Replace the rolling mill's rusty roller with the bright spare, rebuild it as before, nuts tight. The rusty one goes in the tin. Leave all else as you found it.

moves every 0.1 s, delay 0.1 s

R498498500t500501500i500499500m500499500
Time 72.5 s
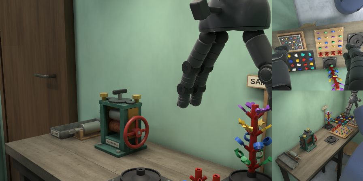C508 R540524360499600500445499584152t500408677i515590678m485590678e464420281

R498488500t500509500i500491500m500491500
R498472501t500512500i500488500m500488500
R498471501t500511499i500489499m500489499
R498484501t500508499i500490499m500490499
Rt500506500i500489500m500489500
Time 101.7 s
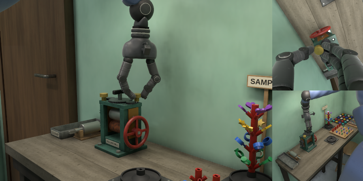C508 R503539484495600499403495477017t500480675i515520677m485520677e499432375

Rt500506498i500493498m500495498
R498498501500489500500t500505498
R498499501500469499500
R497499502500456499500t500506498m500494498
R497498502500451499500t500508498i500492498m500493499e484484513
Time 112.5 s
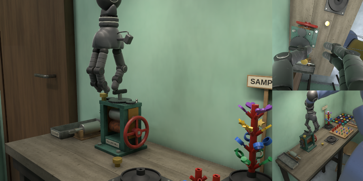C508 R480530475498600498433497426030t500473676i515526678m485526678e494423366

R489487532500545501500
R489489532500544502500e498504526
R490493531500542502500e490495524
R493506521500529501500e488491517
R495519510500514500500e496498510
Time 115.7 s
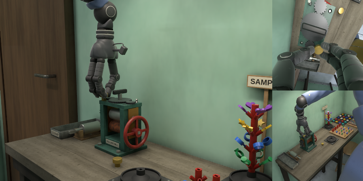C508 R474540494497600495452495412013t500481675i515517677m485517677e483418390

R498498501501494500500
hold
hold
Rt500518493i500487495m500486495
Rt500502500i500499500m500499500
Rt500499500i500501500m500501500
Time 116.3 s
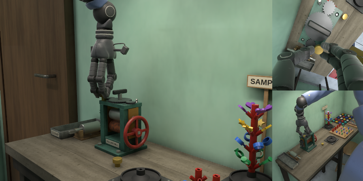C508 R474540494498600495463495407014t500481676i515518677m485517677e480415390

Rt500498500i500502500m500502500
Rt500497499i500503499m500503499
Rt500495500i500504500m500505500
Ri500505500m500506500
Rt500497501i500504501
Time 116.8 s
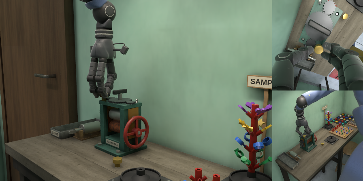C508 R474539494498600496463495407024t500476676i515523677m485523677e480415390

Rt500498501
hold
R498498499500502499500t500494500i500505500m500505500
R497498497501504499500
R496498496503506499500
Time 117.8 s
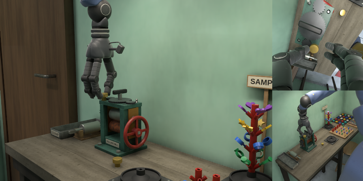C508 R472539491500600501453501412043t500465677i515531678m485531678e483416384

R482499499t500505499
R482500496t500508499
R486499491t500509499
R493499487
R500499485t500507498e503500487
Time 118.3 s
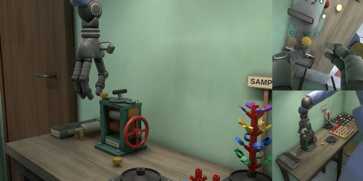C508 R465539488500600501453501412041t500467677i515531678m485531678e482415383

R507500484e504500485
R514500487e505502487
R518499492t500498501e505502491
R517500498t500495502e504503497
R515500505t500493502e503503503
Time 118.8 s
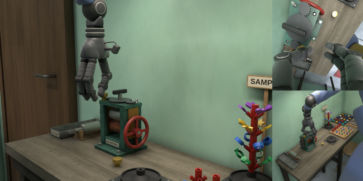C508 R471538482500600501453500412032t500476674i515531678m485531678e484415376

R511499510t500491502e501503508
R504499514t500488503e500502512
R497499517t500486503e499502515
R489499519t500484504e497502516
R480499519t500482504e497502516
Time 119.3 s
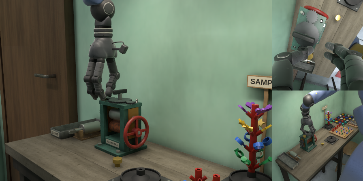C508 R476538486500600500451500413034t500474675i515531678m485531678e484416379

R474500514t500490502e498501513
R478500504t500500501e499500505
R484499496t500505499e501500498
R490499491t500508499
R495499488t500507498
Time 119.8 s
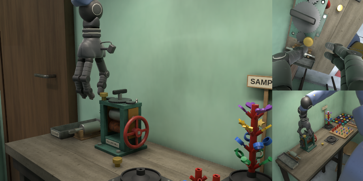C508 R466538489500600500453500412046t500461678i515531678m485531678e482415384

R500499486t500507499
R507499484t500508498
R515499485t500508498
R521499489
R520499498t500496501
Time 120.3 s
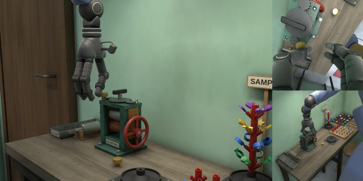C508 R468538482500600500454500411033t500475674i515531678m485531678e484415377

R515500506t500494502e501502503
R509499511t500493502e498501508
R503499514t500490503e498501512
R498499517t500487504
R490499520t500483505
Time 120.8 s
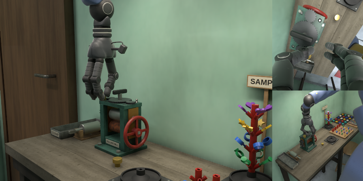C508 R475539484500600500452500412027t500480673i515531678m485531678e484416378

R482498521t500478505
R474498520t500473506
R471497519t500467507
R473498515t500459510
R487504501t500458509
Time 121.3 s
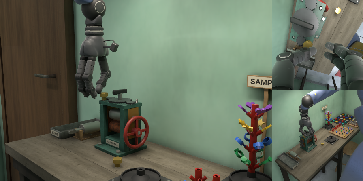C508 R466537489500600500452500412028t500480672i515531678m485531678e482415383

R498504487t500488502
R503498481t500512498e505499482
R505497483t500518497e503499484
R510498486t500522497e504501488
R518498487t500527496e505502488
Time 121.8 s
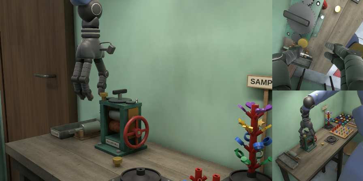C508 R466539486499600501456500410061t500446679i515531678m485531678e483415379

R523498488t500532495e505502492
R525498491t500536494e504502496
R515497496t500542492
R501496506t500538491
R493497515t500519493
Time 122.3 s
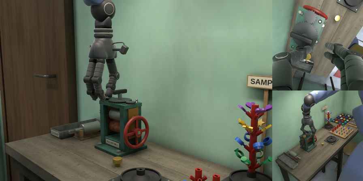C508 R476539483499600500454500411029t500479674i515531678m485531678e485416376

R489499519t500492503
R487500515t500481506
R485500510t500472509
R484502506t500468510
R484502502t500465510
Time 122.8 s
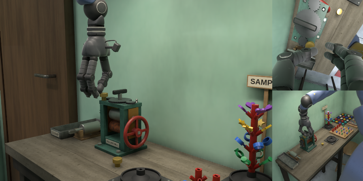C508 R469537489500600500453500412020t500487669i515531678m485531678e483415383

R489504496t500465509
R495504489t500481504e503500489
R497499487t500503500
Rt500512499
R499498496t500519497
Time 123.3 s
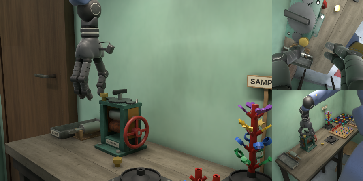C508 R465538486500600501454500411058t500450679i515531678m485531678e483415381

Rt500520497
Rt500516497
Rt500510498
hold
R500499501
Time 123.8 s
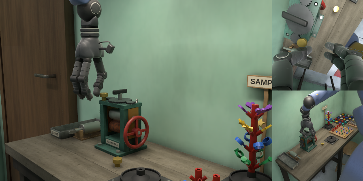C508 R465538485500600500453500412034t500474675i515531678m485531678e483415380

R503499496t500498500
R508500490t500496501
R514500490t500494501
R517500495t500493502
R516500502t500491502
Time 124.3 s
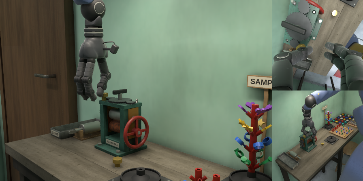C508 R471538482500600500453500412032t500475675i515531678m485531678e485416376

R513500508t500490502
R506499513t500488503
R499499517t500486503
R492499519t500485504e496500515
R483499519t500484504e495499516
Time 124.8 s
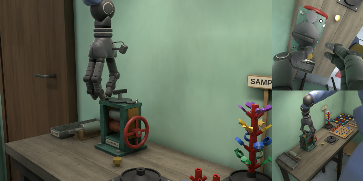C508 R476538485500600500452500413036t500472675i515531678m485531678e485416378

R476500514t500491502
R478500506t500499500
R483499498t500504499
R487498493t500508498
R492499489t500508498
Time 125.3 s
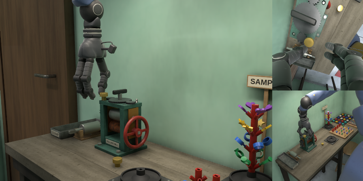C508 R466538489500600500453500412047t500461678i515531678m485531678e483415383

R497499487t500508499
R504499485t500508499
R511499485t500507499
R518500488t500503499e504501488
R520500494t500498501
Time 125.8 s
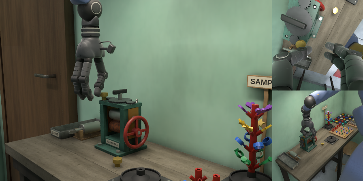C508 R467538483500600501454500411034t500474675i515531678m485531678e484416377

R517500503t500495502
R513499509t500493502
R507499513t500491502
R500499516t500488503
R492499519t500485503
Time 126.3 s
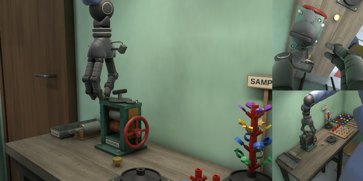C508 R475539484500600500452500412030t500478674i515531678m485531678e485416377

R484499520t500483504
R477498519t500479505
R470498518t500476505
R496498503500500500500t500475506i500498500m500498500 B500500500
R498498504500498500500t500474506
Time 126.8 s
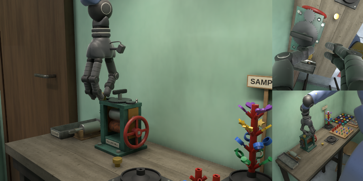C508 R475539484501600499447500415029t500478673i515531678m485531678e484416381

Rt500478504
Rt500493501
Rt500503500
R501499497t500513498
Rt500515497
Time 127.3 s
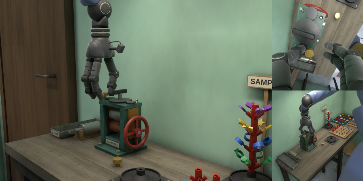C508 R474538486501600499449500414051t500455679i515529678m485529678e485416380

Rt500513498
Rt500512498
Rt500512498
Rt500512497
Rt500512497
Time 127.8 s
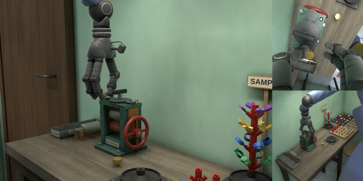C508 R475539486501600499449500414041t500465678i515529678m485529678e485417380

Rt500512497
Rt500512497
Rt500512497
hold
Rt500511497
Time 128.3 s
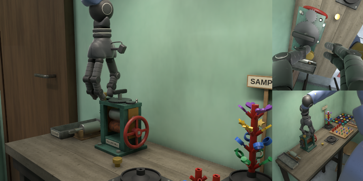C508 R475539485501600499448500415037t500469677i515529678m485529678e485417380

hold
hold
hold
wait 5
R495498506501496501500t500507497i500502500m500502500
R495498510501493501500
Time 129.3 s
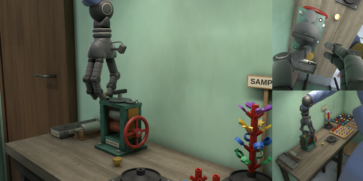C508 R476539486501600499448500415035t500470677i515529678m485529678e485417380

R493497512501494501500t500505497
R489497511t500504498
R487497508
R488497506
hold
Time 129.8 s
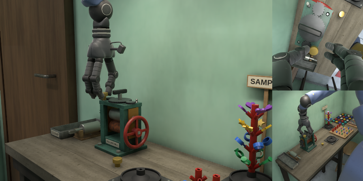C508 R473539490500600500453500412041t500466676i515531678m485531678e484417383

R495498500t500509498
hold
Rt500510498
R496499500
R491499500
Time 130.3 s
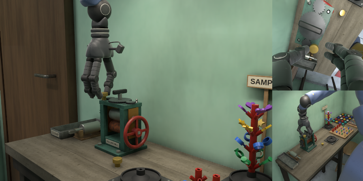C508 R472538491500600500453500412041t500466677i515531678m485531678e484417384

R486498500t500510498
R483499499t500511498
R484499496e497498501
R488499494t500511497
R490498492
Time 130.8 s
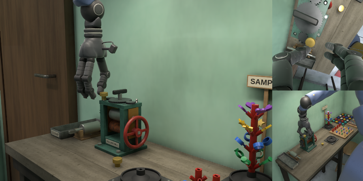C508 R466538490500600500454500411037t500471676i515531678m485531678e483416384

R493499490t500505498
R496499489t500499500
R498499490t500493502
R501499490t500492502
R505499490t500493502
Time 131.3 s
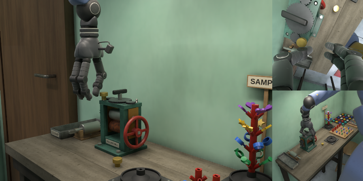C508 R465538485500600500453500412035t500473675i515531678m485531678e484416380

R506499492
R505499495t500496501
R502500499t500495501
hold
Rt500494501
